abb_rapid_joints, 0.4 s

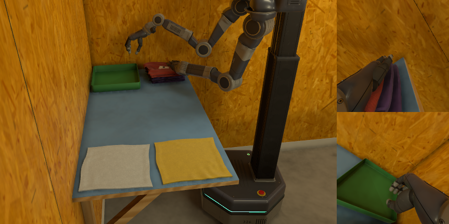R joints 2 41 7 76 6 -69 -13, 672 -232 963, 21 1 -98, 97 8 21, 22, tips 15 28 124, 21 66 126, 4 66 126, -13 66 122, -28 68 109. L joints -39 24 -7 58 60 -33 -66, 409 -264 796, 11 -46 -88, -22 85 -47, 30, tips 55 -104 74, 27 -143 97, 4 -153 102, -17 -145 97, -40 -122 86. Torso joints 611. Base. Camera 432 1510 1564, 2 -87 -50, -100 -2 -1
T_ROB_R: MoveAbsJ [2.1,40.7,6.6,76.1,6.2,-68.5,-13.4], vmax, fine, tool0;
T_ROB_R: g_MoveTo 22.4;
T_ROB_R: Set_thumb [15.3,28.3,124.3];
T_ROB_R: Set_index [21.2,65.7,125.6];
T_ROB_R: Set_middle [4.1,65.7,125.6];
T_ROB_R: Set_ring [-12.6,65.9,121.5];
T_ROB_R: Set_little [-28.1,67.6,108.9];
T_ROB_L: MoveAbsJ [-39.2,24.2,-7.2,57.6,59.9,-33.3,-65.8], vmax, fine, tool0;
T_ROB_L: g_MoveTo 29.7;
T_ROB_L: Set_thumb [55.1,-103.7,74.4];
T_ROB_L: Set_index [26.8,-143.3,96.7];
T_ROB_L: Set_middle [4.4,-153.4,102.0];
T_ROB_L: Set_ring [-17.3,-145.4,97.1];
T_ROB_L: Set_little [-39.9,-122.3,86.2];
Set_torso [611.0];
Set_base [0.0,0.0,0.0];

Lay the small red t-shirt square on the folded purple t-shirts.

T_ROB_R: g_MoveTo 22.7;
T_ROB_R: Set_thumb [15.2,28.0,124.5];
T_ROB_R: Set_index [21.3,66.0,125.8];
T_ROB_R: Set_middle [3.6,66.2,124.9];
T_ROB_R: Set_ring [-12.6,66.2,121.4];
T_ROB_R: Set_little [-28.0,67.6,108.8];
T_ROB_L: MoveAbsJ [-40.0,23.2,-7.5,58.6,58.9,-32.5,-64.4], vmax, fine, tool0;
T_ROB_L: g_MoveTo 29.5;
T_ROB_L: Set_thumb [55.3,-103.8,74.7];
T_ROB_L: Set_index [26.9,-143.3,96.6];
T_ROB_L: Set_middle [4.8,-152.9,102.3];
T_ROB_L: Set_ring [-17.2,-145.2,97.3];
T_ROB_L: Set_little [-39.8,-124.0,81.6];
Set_base [-0.2,-0.1,0.0];
